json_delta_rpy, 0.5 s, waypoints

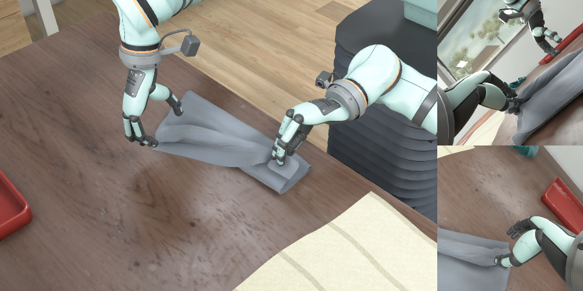R 680 -72 58, -43 8 -90, 90 0 -43, 50, tips 13 8 104, 18 70 105, 3 71 105. L 591 95 47, 68 -7 -73, -73 0 -68, 0, tips 12 -31 105, 18 -40 105, 4 -40 106. Base. Camera 1014 500 629, -44 -57 -69, -75 65 -6

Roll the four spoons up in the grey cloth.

{"right": {"position": {"x": 0.1, "y": 0.1, "z": 0.0}, "rotation": {"roll": -0.3, "pitch": 1.0, "yaw": -0.1}, "grip": 0.63, "thumb": {"thumb_x": 0.2, "thumb_y": 0.1, "thumb_z": 0.0}, "index": {"index_x": 0.4, "index_y": 0.7, "index_z": 0.3}, "middle": {"middle_x": 0.0, "middle_y": 0.1, "middle_z": 0.0}}, "left": {"position": {"x": -2.4, "y": 0.0, "z": -1.6}, "rotation": {"roll": 0.0, "pitch": -0.2, "yaw": 0.0}, "thumb": {"thumb_x": 2.5, "thumb_y": -20.1, "thumb_z": -8.0}, "index": {"index_x": -2.2, "index_y": 12.1, "index_z": -6.0}, "middle": {"middle_x": 0.1, "middle_y": 6.3, "middle_z": -3.3}}}
